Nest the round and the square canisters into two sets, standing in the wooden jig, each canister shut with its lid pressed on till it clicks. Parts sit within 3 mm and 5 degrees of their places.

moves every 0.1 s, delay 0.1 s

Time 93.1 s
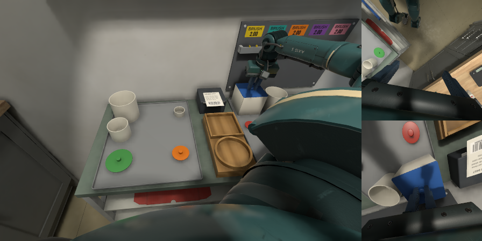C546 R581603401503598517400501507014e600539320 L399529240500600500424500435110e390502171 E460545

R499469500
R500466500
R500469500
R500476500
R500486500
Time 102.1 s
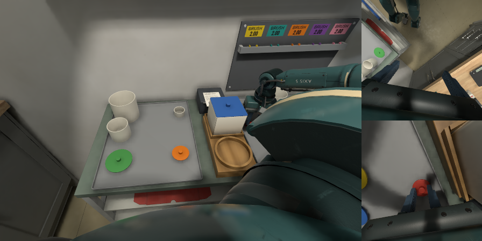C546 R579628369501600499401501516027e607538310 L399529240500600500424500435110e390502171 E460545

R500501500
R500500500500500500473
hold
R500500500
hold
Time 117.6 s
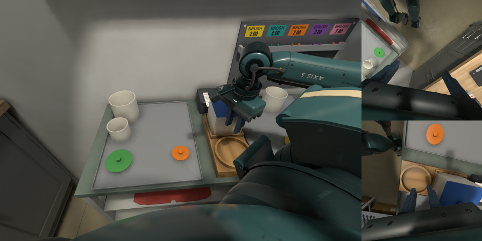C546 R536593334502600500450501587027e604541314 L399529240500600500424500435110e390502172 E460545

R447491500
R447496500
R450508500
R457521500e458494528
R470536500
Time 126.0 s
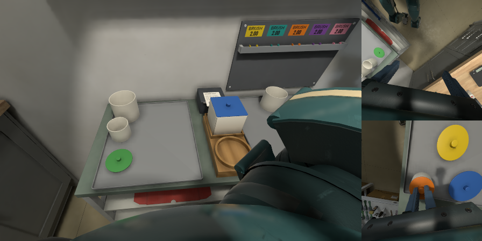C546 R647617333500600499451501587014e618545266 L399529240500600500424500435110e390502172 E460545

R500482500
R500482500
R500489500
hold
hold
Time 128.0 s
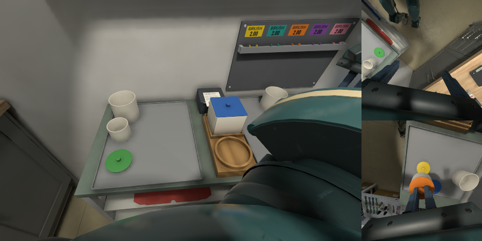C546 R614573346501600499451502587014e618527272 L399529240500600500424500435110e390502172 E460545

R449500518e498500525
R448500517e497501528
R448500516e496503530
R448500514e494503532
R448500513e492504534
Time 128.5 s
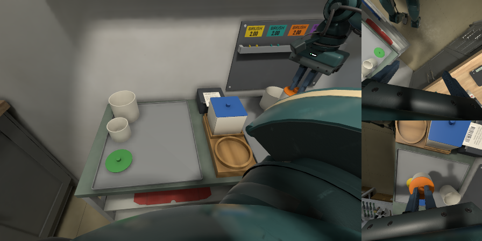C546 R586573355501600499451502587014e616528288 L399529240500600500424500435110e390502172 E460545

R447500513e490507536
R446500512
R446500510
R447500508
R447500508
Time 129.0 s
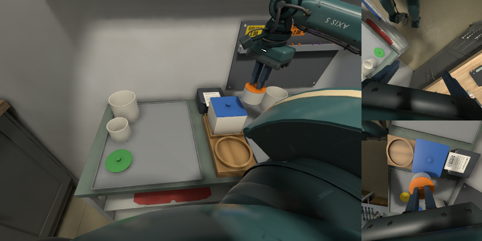C546 R557573361501600499451501587014e608532309 L399529240500600500424500435110e390502172 E460545

R446500507
R445500506
R446500504
R446500503
R446500502
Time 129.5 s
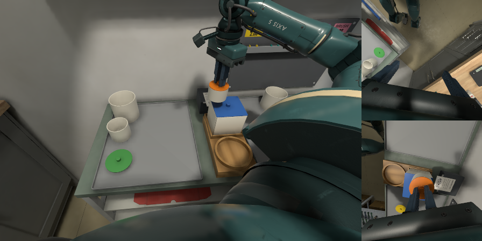C546 R527573364501600499451501587014e589541331 L399529240500600500424500435110e390502172 E460545

R445499501e456509529
R446500499e457504524
R446500498e456496521
R446500497e458488517
R445499496e456486515
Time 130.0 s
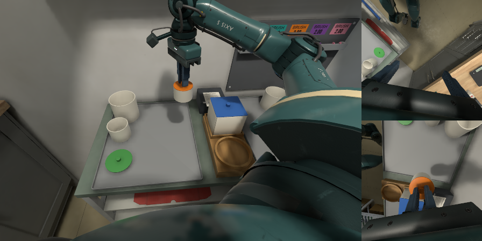C546 R498574364502600499451502587014e565542343 L399529240500600500424500435110e390502172 E460545

R445500494e455488512
R447500494e454489508 Le501499500
R447500494e451492505
R447501493e452496501
R446505493
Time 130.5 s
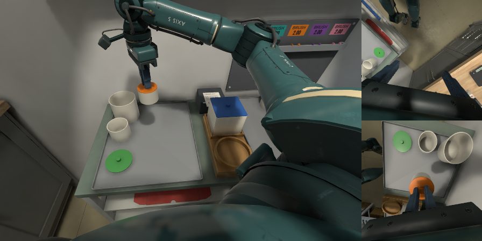C546 R468573361502600499451501587014e539536347 L399529240500600500424500435110e390501172 E460545

R448509493
R454521494
R461533495
R474541497
R486541499
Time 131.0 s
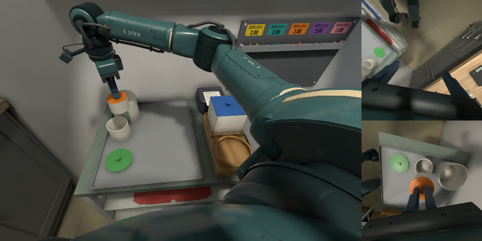C546 R446586358502600500451501587014e518540344 L399528240500600500424500435110e390501172 E460545

R495532500
R499520500
R500510500500501500500
R500503500
hold
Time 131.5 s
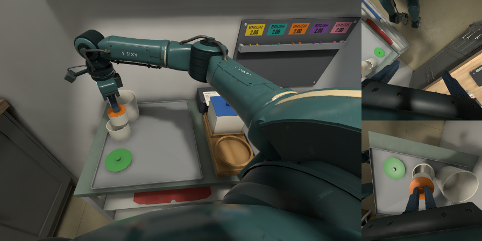C546 R444596358501600500452501588014e517544343 L399528240500600500424500435110e390501172 E460545

hold
R496501500
R492503500
R490506500
R491508500
R494510500
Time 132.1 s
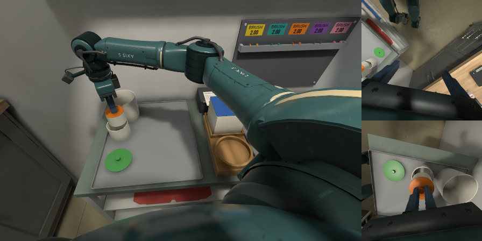C546 R441598358502600500452501588014e513545342 L399528240500600500424500435110e390501172 E460545

R498514500
R500521500
R500528500
R500531500
R500529500
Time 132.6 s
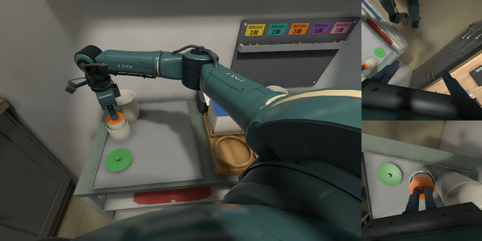C546 R440609357502600500452501588014e512551340 L399528240500600500424500435110e390501172 E460545

R500521500
R500512500
R501505500
hold
hold
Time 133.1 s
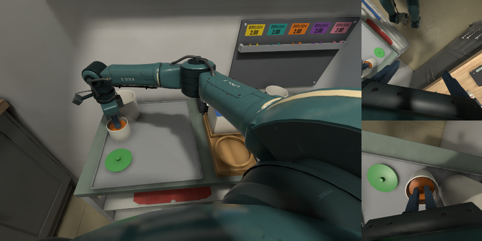C546 R440616358501600500452501588014e511554340 L399528240500600500424500435110e390501172 E460545

R500500500
R500500500500500500513
hold
hold
hold
hold
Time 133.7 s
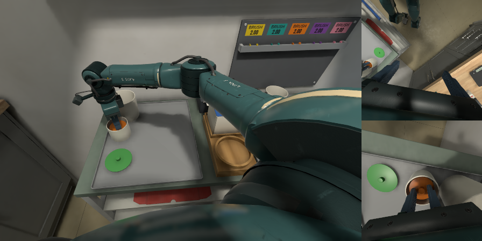C546 R440617357501600500452501588027e511554340 L399528240500600500424500435110e390501172 E460545

hold
R500493500
R500485500
R500471500
R502461499
R508454499500500499500
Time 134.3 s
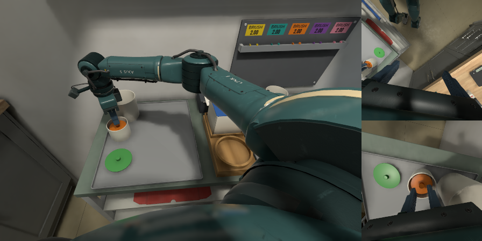C546 R440605357501600500452501588027e513548341 L399528240500600500424500435110e390501172 E460545

R517453499
R529459498501500499500
R539468498501500498500
R547481497
R552491497500500498500
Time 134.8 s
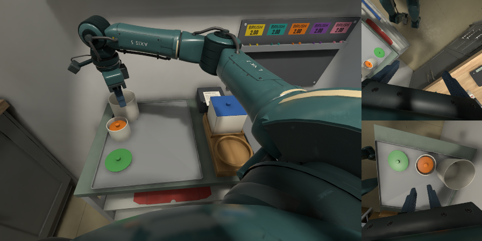C546 R457585356503600502452500588027e529540346 L399528240500600500424500435110e390501172 E460545

R554498496500500498500
R554500496500500498500
R554501496500500498500
R554501496501500498500
R554501497501500497500
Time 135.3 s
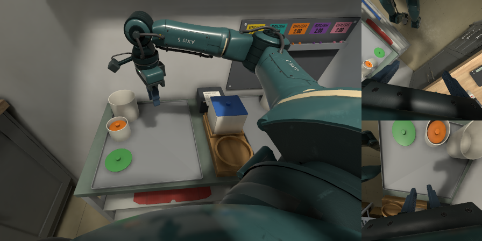C546 R486584354506600504452499588027e556540346 L399528240500600500424500435110e390501172 E460545

R554501497
R554501496500500498500
R554501496500500497500
R554501497500501497500
R553500497501501498500
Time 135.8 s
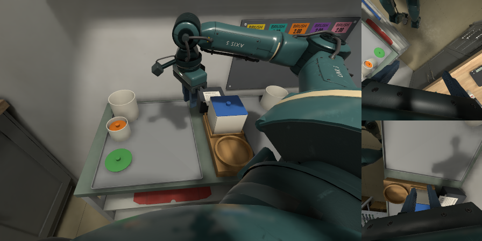C546 R515585352510599505452500588027e582540335 L399528240500600500424500435110e390501172 E460545

R554500496501500498500
R553500496501500498500
R553500497501500497500
R553500497
R553500497500500498500e531498457
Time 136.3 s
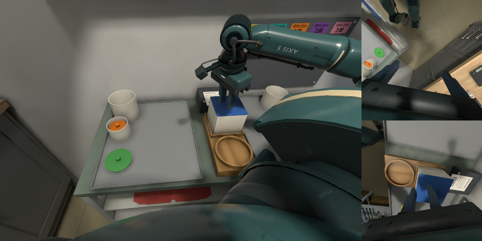C546 R544584350513599507452500588027e604537314 L399528240500600500424500435110e390501172 E460545

R554500496501500498500
R553500496501500498500
R553500496501500497500
R553500497e514498457
R554500497501500498500e511501458
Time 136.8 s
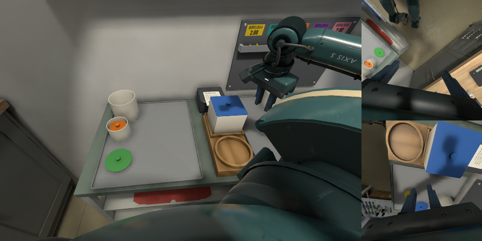C546 R573584348516598508452501588027e616536290 L399528240500600500424500435110e390501172 E460545

R554500497501500498500e508502461
R553500497501501498500
R552503497501500498500
R552508497501500498500
R547520497501500498500e500503480
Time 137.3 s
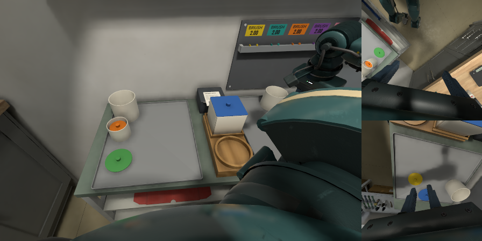C546 R602586346519598510452501588027e619536271 L399528240500600500424500435110e390501172 E460545

R540531497e500507485
R527541498501500498500e500509492
R516547499e501508499
R507548500e500510504 Le500500500
R502544501501500499500e500510506 Le500499501
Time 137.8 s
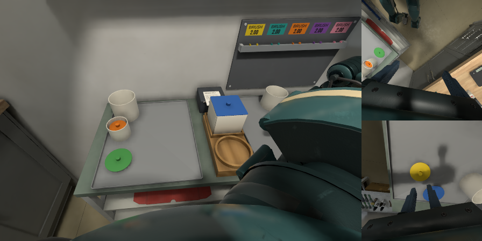C546 R616608345521597510452501588027e619540267 L399528240500600500424500435110e390501172 E460545

R500532500e500506505
R499519500e500504503
R499508500e500503501
hold
R500500500
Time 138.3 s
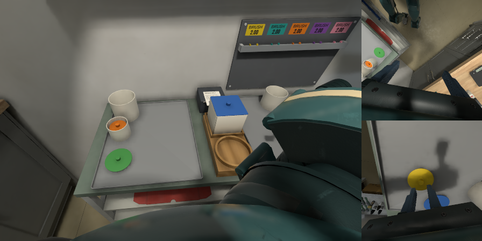C546 R616618345522597511452501588027e619542269 L399528240500600500424500435110e390501172 E460545

hold
R500501500
R500506500
R500511500
R500514499
R500514500
R500512500
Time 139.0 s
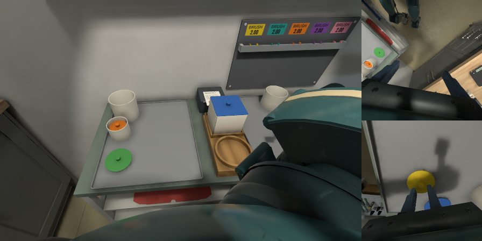C546 R616623345522597511452501588027e619543271 L399528240500600500424500435110e390501172 E460545

R499509500e500504501
R500505500e500504500
R500502500e500502499
R500501500500501500473
hold
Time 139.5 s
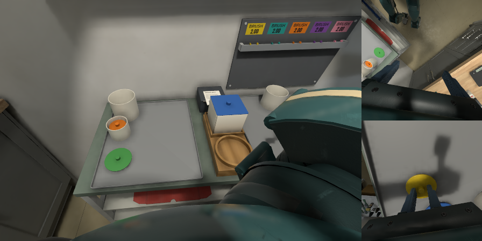C546 R616626345522597511452501588027e619544271 L399527240500600500424500435110e390501172 E460545

hold
hold
R500498500
R500493500
R500485499500499500500
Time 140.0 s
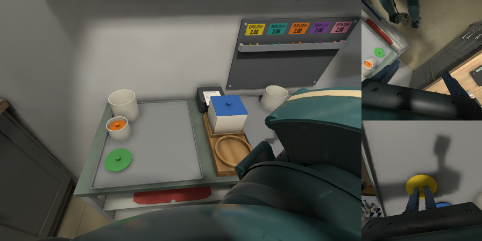C546 R616625345522597511453501588014e619544271 L399528240500600500424500435110e390501172 E460545

R500472499e500494493
R500459500500498500500e500492491
R500451500500497500500e500489490
R498447500499497500500e500487492 Le500500499
R493447501500497499500e499487496
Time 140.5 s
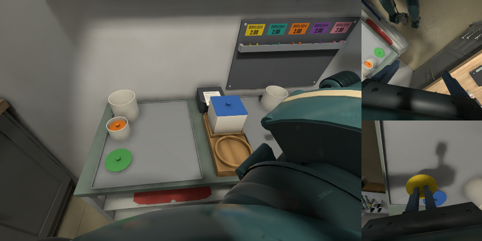C546 R615606345521597512450501586014e619539266 L399528240500600500424500435110e390501172 E460545

R484450501500496499500e500491500
R471458502499496500500
R460468504499496500500
R452481504500496500500
R447491504500495500500e499500527
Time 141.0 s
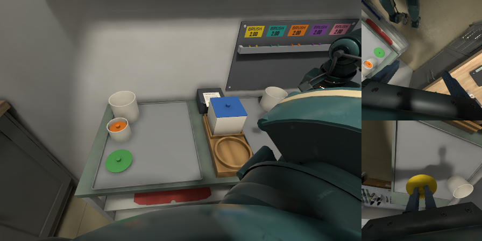C546 R601585346522597513444502583014e619536272 L399529240500600500424500435110e390502171 E460545

R445497504500495500500e497502534
R444500504500495501500e495503538
R445500504500495501500
R446500504500495501500
R446500504500494500500
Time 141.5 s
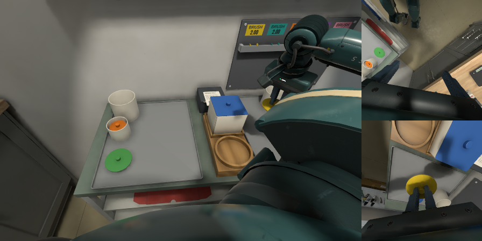C546 R571582349520597515436501577014e615535293 L399528241500600500424500435110e390501172 E460545

R445501504500494500500
R445501504500495500500
R446500504500495501500
R446500504500494501500
R445500504500494500500
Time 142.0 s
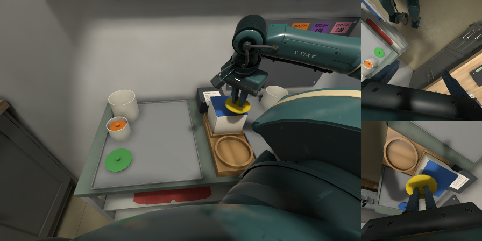C546 R542582351518597517429501570014e600538320 L399528240500600500424500435110e390501172 E460545

R445500504500494500500
R445500504500494500500
R445500504500495500500e451504533 Le500500500
R445500504500495501500
R446500504500495501500
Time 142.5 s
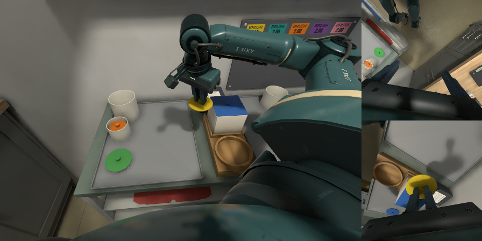C546 R512582353517597519422502563014e573541340 L399528240500600500424500435110e390501172 E460545

R446500504500494501500e450495519
R445500504500495500500e450487514 Le499502500
R446499504501495500500e450487510
R445500504501495501500e451492506
R446501504500495501500e448495502
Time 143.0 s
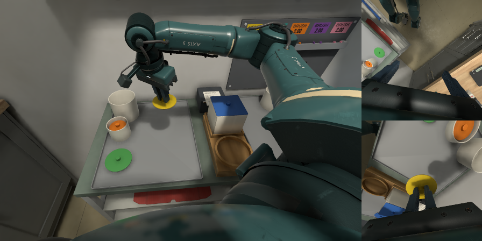C546 R482583355515597520416502555014e545537347 L399528241500600500424500435110e390502172 E460545

R445503504500496501500
R447507504500496501500
R451517504500496501500
R458529504501496500500
R470539503501497500500
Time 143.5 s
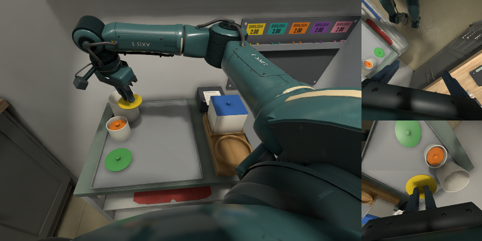C546 R454587357513597521413502549014e519538344 L399527240500600500424500435110e390501172 E460545

R483541502500497501500
R493533501
R498521501500499501500
R500511500
hold
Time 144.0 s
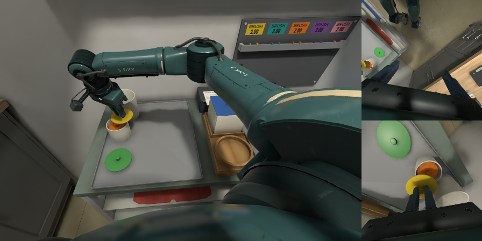C546 R447604358512597522411501545014e515545342 L399527240500600500424500435110e390501172 E460545

hold
hold
R493502500
R486504500
R483507500
